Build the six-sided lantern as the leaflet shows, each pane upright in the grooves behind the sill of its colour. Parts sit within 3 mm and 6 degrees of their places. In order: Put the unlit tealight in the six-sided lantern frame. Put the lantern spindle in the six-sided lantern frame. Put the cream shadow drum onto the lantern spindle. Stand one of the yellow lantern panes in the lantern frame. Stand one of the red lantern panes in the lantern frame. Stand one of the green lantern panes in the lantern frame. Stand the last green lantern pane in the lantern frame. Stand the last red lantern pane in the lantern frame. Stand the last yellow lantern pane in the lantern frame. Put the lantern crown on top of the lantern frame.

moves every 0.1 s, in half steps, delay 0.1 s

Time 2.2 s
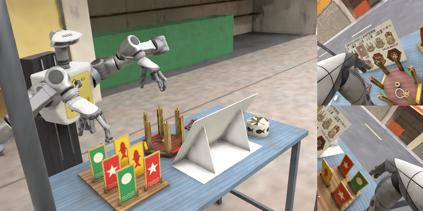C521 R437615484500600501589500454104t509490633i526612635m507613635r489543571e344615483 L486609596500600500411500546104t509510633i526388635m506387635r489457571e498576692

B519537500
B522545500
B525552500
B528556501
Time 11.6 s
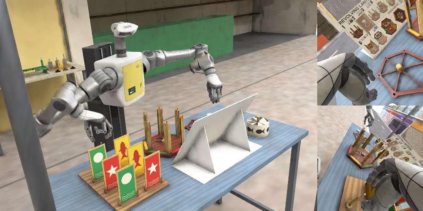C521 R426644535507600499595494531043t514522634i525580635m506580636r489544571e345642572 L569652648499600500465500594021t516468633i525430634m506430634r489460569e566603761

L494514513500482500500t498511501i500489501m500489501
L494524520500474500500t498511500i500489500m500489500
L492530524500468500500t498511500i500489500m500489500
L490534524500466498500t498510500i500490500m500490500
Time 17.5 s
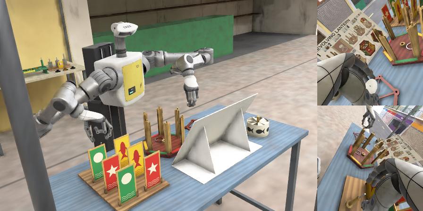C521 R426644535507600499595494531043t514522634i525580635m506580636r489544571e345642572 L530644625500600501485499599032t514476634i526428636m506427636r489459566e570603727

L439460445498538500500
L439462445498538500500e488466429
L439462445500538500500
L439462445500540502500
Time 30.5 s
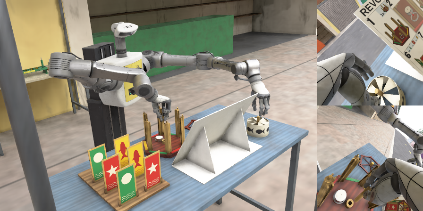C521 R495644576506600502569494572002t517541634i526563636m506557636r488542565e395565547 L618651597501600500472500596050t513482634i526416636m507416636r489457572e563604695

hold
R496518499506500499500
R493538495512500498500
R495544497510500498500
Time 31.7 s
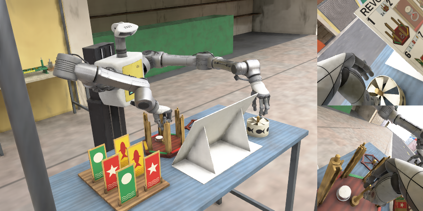C521 R496656576507599508569489571002t517541634i526563636m506557636r488542565e401566545 L618651597500600500472500596050t513482634i526416636m507416636r489457572e563604695

hold
hold
R499504504t501503499i499497499 L499516506t500498500i499503500m500502500
R499510504t500501500i500499500 L502534508t501495500i499506500m500505500
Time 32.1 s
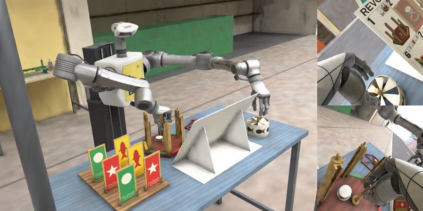C521 R496657576507599508569489571002t517541634i526563636m506557636r488542565e401566545 L618652597501600500472500596050t513482634i526416636m507416636r489457572e563605695

R500512502t500499500i500501500 L502542508t501495500i500506500m500505500
R500508502m500501500 L501536504t501495500i500507500m500505500
R498504502t500499500i500501500m500502500 L496524503t501495500i500507500m500505500
R496494503t500499500i500501500 L496510503t501496500i500507500m500505500
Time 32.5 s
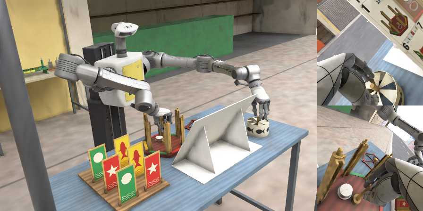C521 R496659576507599509569489571004t517540635i527564637m506557636r488542565e403566545 L619660598500600500472500596037t514477634i526424636m506423636r489457572e563610695

R498468502t500497500i500503500m500504500 Lt501495500i500507500m500505500
R498438502t499494500i499505499m500509500r500500502 Lt501495500i500507500m500505500
R493414493498504502500t499491500i499507499m500511500r501501504 Lt501495500i500507500m500505500
R486404478498510502500t498490500i499508499m500512500r501501504 Lt501495500i500507500m500505500
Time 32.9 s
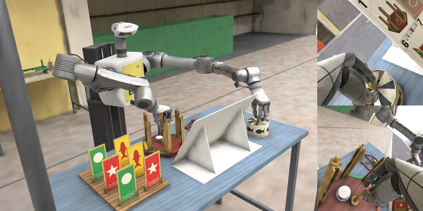C521 R495651575507599508570489571014t516536635i526568636m506564635r488542567e396566546 L619661598500600500472500596023t515471634i526433636m506429636r489457572e563610695

R473414456498522502500t498489500i500509500m500511500r500501503 Lt501495500i500507499m500505500
R463430434497532505500i500507500m500509500r500500502 Lt501495500i500507499m500506500
R457444423497536505500m500505500 Lt501495500i500506500m500506500
R456454421497538505500i500501500r500500501 Lt501495500m500506500
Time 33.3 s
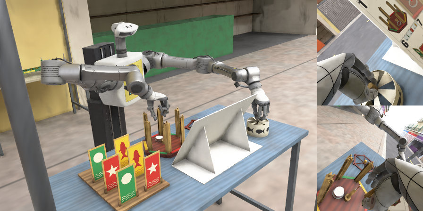C521 R489634564507600505581492558038t514524635i526578636m507578635r489543571e378577546 L619661598500600500472500596009t516465634i526442636m506436636r489457572e563610695

R456462421495538507500 L499500504t500497500m500503500
R456464421495538507500e465536507 L499498504t500495498i499503498m500502498r500500499
R456464419497538507500e473526507 L499490504t501491497i499504498m500504497r500500497
R457466423497536507500e477516508 L499478504t501489496i499504498m500505497
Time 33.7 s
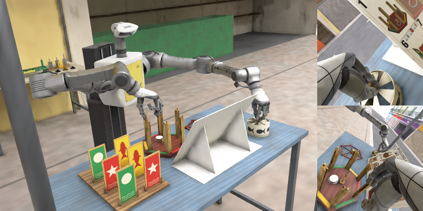C521 R480626546504600502594495533039t514523635i526579636m507579635r489543571e368588548 L619661598500600500472500596005t516463634i526445635m507438636r489457571e563610695

R463470434497530507500 L496470503t500492498r500500497
R470476449497524507500 L496468503t500494498i499503499m500505498r500500497
R484484470497514505500 L499476504t500494498i499502499r500500497
R494492491498506502500 Lt500494498r500499497
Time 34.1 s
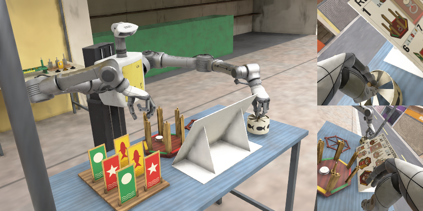C521 R473620533500600501599499513039t514523635i526579636m507579635r489543571e366590549 L618655598501600500472500596004t517462634i526445635m507438635r489457567e563607695

Lt500494498r500499497
hold
Lt500494499r500499498
Lt500494499i500502500
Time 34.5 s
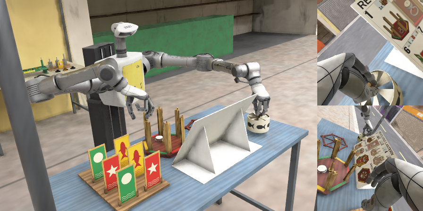C521 R473620532500600500599500512039t514523635i526579636m507579635r489543571e366590549 L619655598500600500472500596004t517462634i525445635m507438635r489456563e563607695

Lt500493498r500499499
L497498505t500493498
Lt500493498
Lt500494498
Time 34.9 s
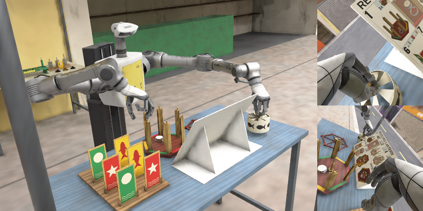C521 R473620532500600500599500512039t514523635i526579636m507579635r489543571e366590549 L618655598501600500472500596004t517462634i526445636m507438636r489455562e563607696

R498498502 Lt500493498
Lt500493498r500499499
Lr499501502
Lr499501502
hold
Lr500501501
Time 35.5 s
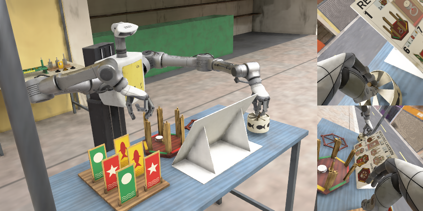C521 R473620532500600500599500512039t514523635i526579636m507579635r489543571e366590549 L618655598500600500472500596004t517462634i526445636m507438636r488456564e563607696

hold
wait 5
L491470506
L481442510
L467424517e512456530
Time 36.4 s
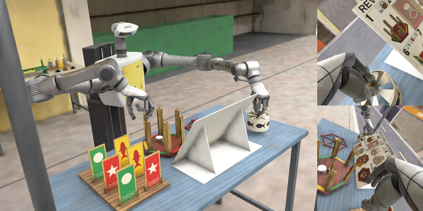C521 R473620532500600500599500512039t514523635i526579636m507579635r489543571e366590549 L617649599501600500472500596004t517462634i526445636m507438636r488456564e564604698

L451418522
L442416527
L440420528
L438420528
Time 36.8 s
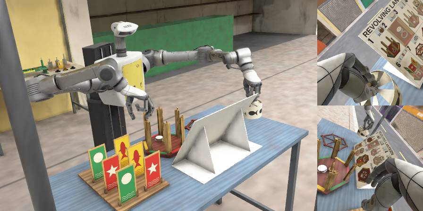C521 R472620532500600500599500512039t514523635i526579636m507579635r489543571e365589549 L606632603501600500471500596004t517462634i526445636m507438636r488456564e567595710

L434424529
L434424529e499458535
L436426528501500504500e495454529
L446436525
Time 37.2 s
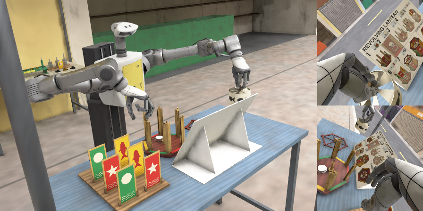C521 R472620532500600500599500512039t514523635i526579636m507579635r489543571e366590549 L592617609501600500471500596004t517462634i526445636m507438636r488456564e568586718

L457448518500500502500
L476472511
hold
hold
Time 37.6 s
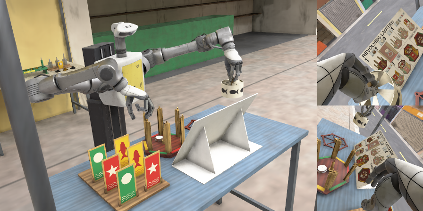C521 R472620532500600500599500512039t514523635i526579636m507579635r489543571e366589549 L587610611500600500471500596004t517462634i526445636m507438636r488456564e567582721

hold
hold
B494498500
B484493500
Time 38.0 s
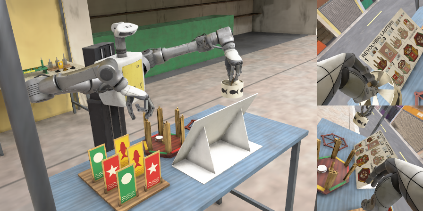C521 R472620532499600500599500512039t514523635i526579636m507579635r489543571e365590549 L586611611500600500471500596004t517462634i526445636m507438636r488456564e566582721

B474488500
B464484500
B454481500
B447478501
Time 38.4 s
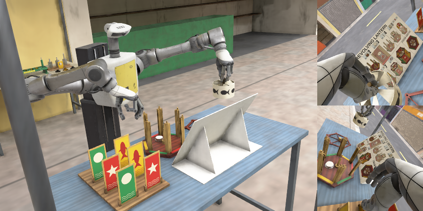C521 R456620533500600500599500512039t514523635i526579636m507579635r489543571e348590550 L570610612500600500471500596004t517462634i526445636m507438636r488456564e550581722

B443476501
B440475500
B440475500
B441475500
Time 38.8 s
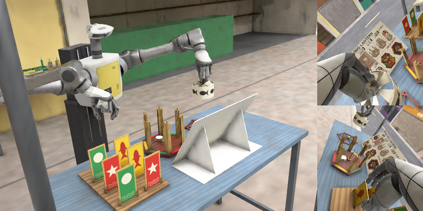C521 R428620536500600500599500512039t514523635i526579636m507579635r489543571e321590552 L542610615500600500471500596004t517462634i526445636m507438636r488456564e523582724

B445476500
B451479500
B459483500
B469487500
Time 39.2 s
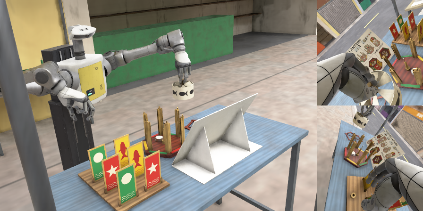C521 R405620537500600500599500512039t514523635i526579636m507579635r489543571e299589554 L519610617500600500471500596004t517462634i526445636m507438636r488456564e500582726

B479491500
B490495500
hold
hold
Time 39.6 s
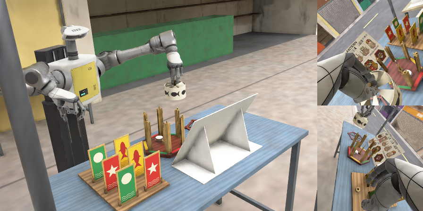C521 R399620538500600500599500512039t514523635i526579636m507579635r489543571e293589554 L513610617500600500471500596004t517462634i526445636m507438636r488456564e494582726

hold
hold
hold
hold
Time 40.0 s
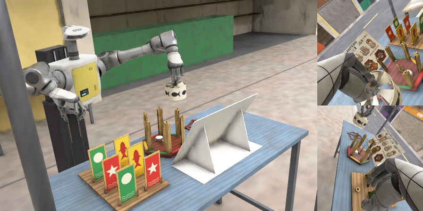C521 R399620538500600500599500512039t514523635i526579636m507579635r489543571e292590554 L513610617500600500471500596004t517462634i526445636m507438636r488456564e494582726

hold
hold
hold
R498498500500502500500
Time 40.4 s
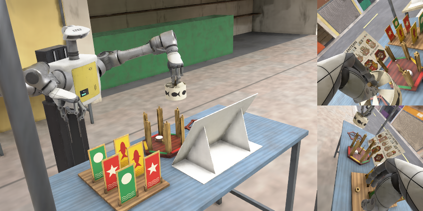C521 R400620538500600500599500512039t514523635i526579636m507579635r489543571e293589554 L513610617500600500471500596004t517462634i526445636m507438636r488456564e494582726

R498498498500504500500
R499500496502504500500e505508495
R501500496502506500500e507508495
R500500492502510502500e507506495
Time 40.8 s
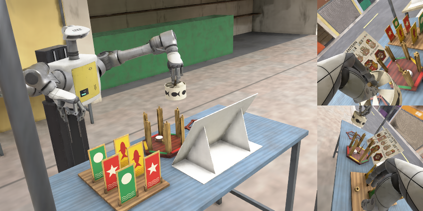C521 R400621536500600502600500509039t514523635i526579636m507579635r489543571e293591554 L513610617500600500471500596004t517462634i526445636m507438636r488456564e494582726

R502502489504510501500e511510492
R504502489504512501500e512516490
R506502489504514501500e514518489
R508504488506514501500e516516489
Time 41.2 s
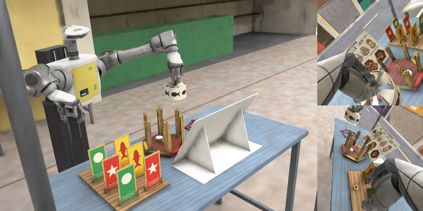C521 R401621533499600505600501500039t514523635i526579636m507579635r489543571e295595552 L513610617500600500471500596004t517462634i526445636m507438636r488456564e494582726

R510504486506514501500e522520486
R513504485507516503500e522518486
R518504486507518503500e526516485
R524504489507518503500e533520481
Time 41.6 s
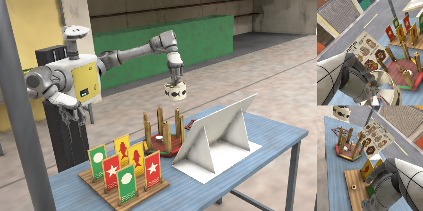C521 R404623530498599511599503488039t514523635i526579636m507579635r489543571e299599549 L513610617500600500471500596004t517462634i526445636m507438636r488456564e494582726

R527502491507518503500e535522481
R531502490507518503500e541518480
R535500491505518503500e541510482
R540496494505518503500e545512481
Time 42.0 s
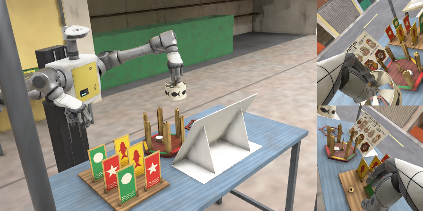C521 R411624527497599517597507475039t514523635i526579636m507579635r489543571e308603545 L513610617500600500471500596004t517462634i526445636m507438636r488456564e494582726

R542494496503518504500e553512480
R547490499503518504500e554504482
R549488501500518502500
R551482502498518502500
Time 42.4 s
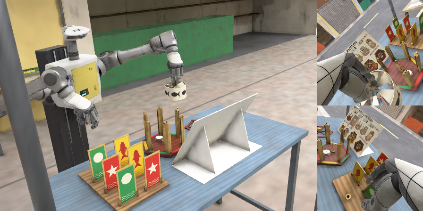C521 R421623526496598520592511462039t514523635i526579636m507579635r489543571e319603541 L513610617500600500471500596004t517462634i526445636m507438636r488456564e494582726

R552476504498518502500e564494484
R550474505496516503500e561482488
R548470507494518503500e557476491
R546466507494518503500e558478493
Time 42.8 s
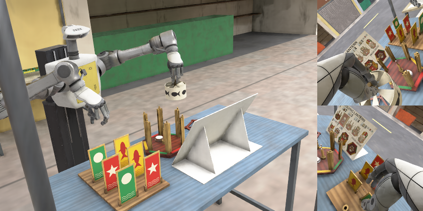C521 R432618527495598519586514450039t514523635i526579636m507579635r489543571e331600538 L513611617500600500471500596004t517462634i526445636m507438636r488456564e494582726

R544460508492518502500e556468495
R540462509490518500500e553470498
R538458509490516500500e545472500
R534456508490516500500e545468502
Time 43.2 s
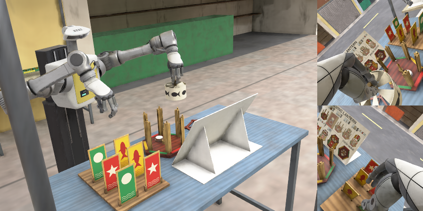C521 R441610528496599514578512439039t514523635i526579636m507579635r489543571e341593538 L513610617500600500471500596004t517462634i526445636m507438636r488456564e494582726

R530456508489516498500e542464504
R524458508489514498500e536466505
R520458506489514498500e534468506
R518462507491512498500e525474505
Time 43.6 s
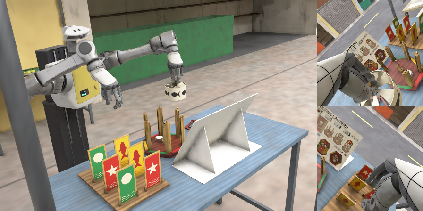C521 R447601528498600507571507430039t514523635i526579636m507579635r489543571e348585539 L513610617500600500471500596004t517462634i526445636m507438636r488456564e494581726

R516466507491510498500e525478505
R511468506491510498500e522478506
R507474505493508497500e517482505
R505480505496506499500e513488504
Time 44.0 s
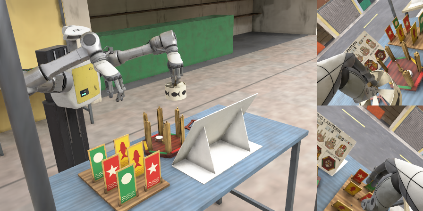C521 R450594528500600502566502425039t514523635i526579636m507579635r489543571e352580540 L513610617500600500471500596004t517462634i526445636m507438636r488456564e494582726

R503486504496504499500e515490503
R501490504
hold
hold
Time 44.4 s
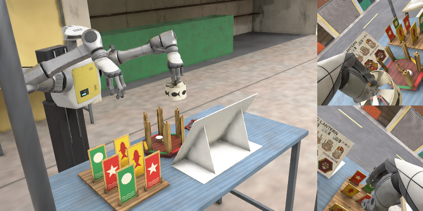C521 R451593529500600500564500423039t514523635i526579636m507579635r489543571e352579541 L513610617500600500471500596004t517462634i526445636m507438636r488456564e494582726

R498522502t500503500i500499500m500499500 L485494476
R498548502t501506500i500495500m500495500 L474492448498500500500
R498574500i500495500m500495500 L465490425
R498588502t500502500i500498500m500498500 L459490414498500500500
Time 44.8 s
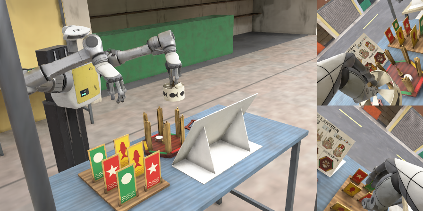C521 R451600529500600500564500423032t515527635i526576636m507576636r489543571e351580540 L510609609500600500471500596004t517462634i526445636m507438636r488456564e493581721

R499594504t501506498i500498499m500498499r500500499 L456490411496500499500
R499592504t500501500i500498500m500498500r501500500 L456490411e468492417
R499592504t500503500i500498500m500498500r501500500 L457498413496500499500e465494411
R499588504t500505499i500497500m500497499r500501498 L460508416e462504418
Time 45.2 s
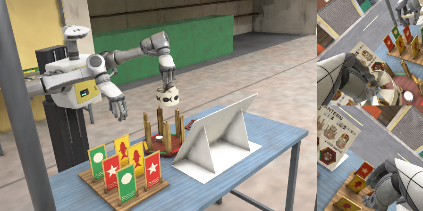C521 R451623529500600500564500423026t515531634i526572635m506573635r490543571e346589538 L500608587499600498471502596004t517462634i526445636m507438636r488456564e486579699

R499572504t500498500i500499500m500499500r499500500 L470522437496500501500
R499552504i500501500e500516498 L480532461
R499526504i500501500m500501501 L491522485
hold
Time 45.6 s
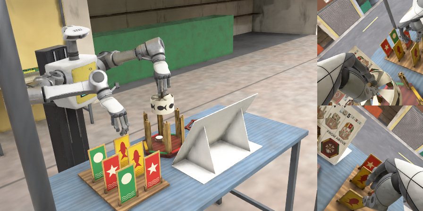C521 R451635529500600500564500423026t515529634i526572635m506572635r489543571e345592538 L495613576499600497471502596004t517462634i526445636m507438636r488456564e482582690

L499498504498500498500
hold
hold
hold
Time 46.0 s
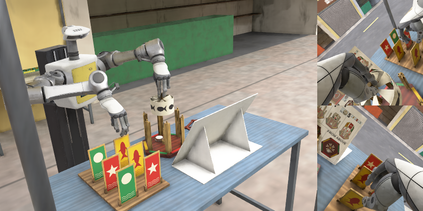C521 R451635529500600500564500423027t515529634i526572635m506572636r489543571e345593538 L495613576499600496471503596004t517462634i526445636m507438636r488456564e482582690

hold
R501496504
hold
L499498504
hold
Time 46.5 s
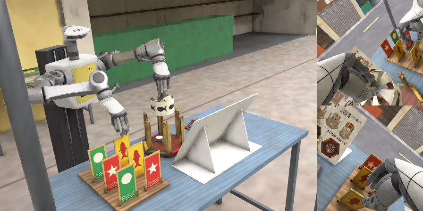C521 R451635529500600500564500423027t515529634i526572635m506572636r489543571e345593538 L495613577499600496471503596004t517462634i526445636m507438636r488456564e482582690

hold
L499530504
L499566504
L498594502
L498602502e511558502
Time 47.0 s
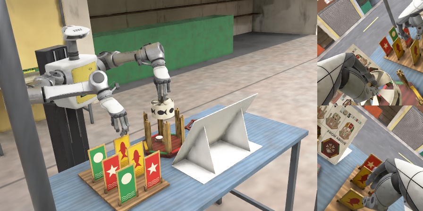C521 R451635529500600500564500423027t515529634i526572635m506572636r489543571e345593538 L495623577500600496471503596004t517462634i526445636m507438636r488456564e484589691

L496588503
L497566505
L499544504
L499528504
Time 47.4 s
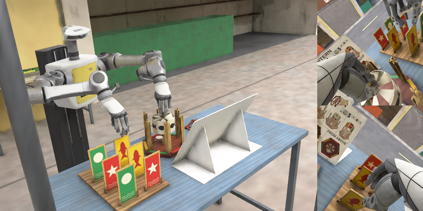C521 R451635529500600500564500423027t515529634i526572635m506572636r489543571e345593538 L495640577499600496471503596004t517462634i526445636m507438636r488456564e486598692

L499514504
hold
hold
hold
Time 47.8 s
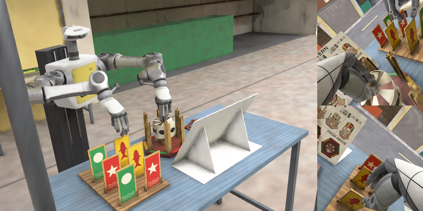C521 R451635529500600500564500423027t515529634i526572635m506572636r489543571e345593538 L495643577499600496471503596004t517462634i526445636m507438636r488456564e486599692

hold
R499516506t500502500i500499500m500498500 L498500502t501495499m500504499r500501501
R497536507t501505500i500496500m500495500 L498504502t500498500i500501500m500501500r500501500
R499542504i500496500m500494500 L498506502t500501500i500499500m500500499r500499500
R498538502t501504500i500496500m500494500 L498504502m500499500r500499499
